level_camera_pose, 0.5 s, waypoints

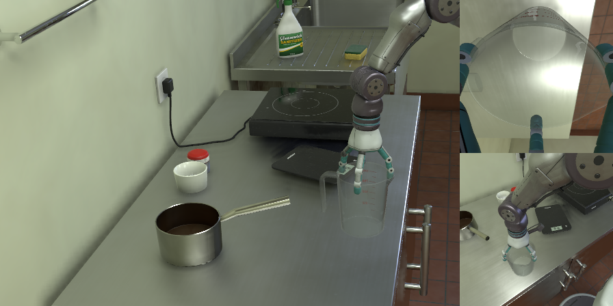R 247 778 1476, -5 100 -1, 63 2 -77, 113, tips 0 -63 124, 54 31 123, -55 32 123. Camera 913, -3 42 90, 100 8 0
R562695619495600499563502423113t500500500i500500500m500500500

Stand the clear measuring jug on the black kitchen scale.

R561684624495600499561502421098t500520503i473485503m529483502
